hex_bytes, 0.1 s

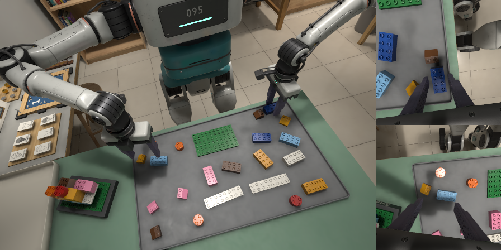R -237 590 266, 0 100 0, 100 0 -1, 80. L 240 664 468, 0 100 0, -25 0 97, 48. Base. Camera 1470, -13 84 52, 99 15 0

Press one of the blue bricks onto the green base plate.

800800800800800800609800800800800800800EFF800800800
